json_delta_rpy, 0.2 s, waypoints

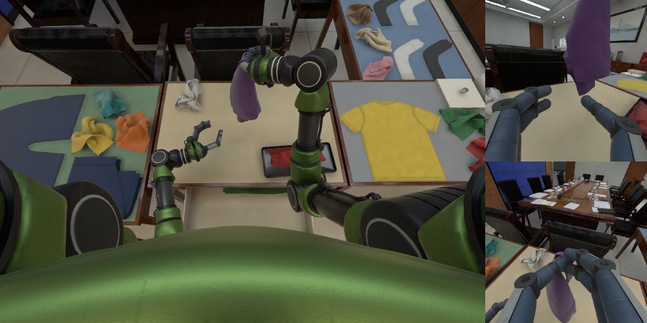R 584 -24 1215, 85 29 -44, 38 -92 13, 0, tips 0 -4 145, 12 6 147, -12 1 146. L 501 119 942, 83 -55 -5, -55 -83 0, 44, tips 0 31 145, 12 -30 147, -12 -30 147. Base. Head 0 69. Camera 88 0 1638, 36 0 -93, 0 -100 0

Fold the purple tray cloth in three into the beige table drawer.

{"right": {"position": {"x": 0.7, "y": 1.3, "z": 5.5}, "rotation": {"roll": 1.0, "pitch": -0.4, "yaw": -7.3}, "thumb": {"thumb_x": 0.0, "thumb_y": 13.1, "thumb_z": -6.5}, "index": {"index_x": 0.0, "index_y": -12.0, "index_z": -5.5}, "middle": {"middle_x": 0.0, "middle_y": -8.2, "middle_z": -4.0}}, "left": {"position": {"x": 0.7, "y": -20.4, "z": -14.9}, "rotation": {"roll": -1.6, "pitch": -2.4, "yaw": 6.0}, "thumb": {"thumb_x": 0.0, "thumb_y": -0.2, "thumb_z": 0.0}, "index": {"index_x": 0.0, "index_y": -0.2, "index_z": -0.1}, "middle": {"middle_x": 0.0, "middle_y": -0.3, "middle_z": -0.1}}}
